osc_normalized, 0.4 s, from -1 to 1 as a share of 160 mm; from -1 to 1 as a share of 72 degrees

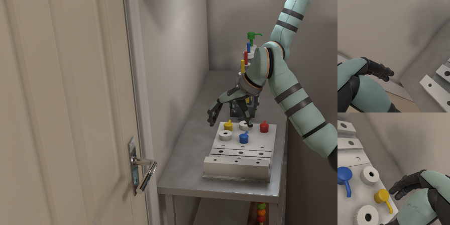R 540 -13 82, 1 1 -100, 87 49 2, 54, tips 13 6 104, 20 72 105, 5 72 105. L 491 294 190, 0 0 -100, -100 -9 0, 81, tips 13 10 103, 18 -89 104, 3 -89 105. Base. Camera 121 1466 828, 38 -81 -44, -92 -39 -7

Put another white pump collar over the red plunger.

[-0.003, 0.007, -0.086, -0.008, 0.008, -0.002, -0.33, 0.000, 0.000, 0.000, 0.000, 0.000, 0.000, 0.000, 0.000, 0.000, 0.000, 0.000, 0.000, 0.000, 0.000, 0.000, -1.00, 0.000, 0.000, 0.000, 0.000, 0.000, 0.000, 0.000, 0.000, 0.000, 0.000, 0.000, 0.000]
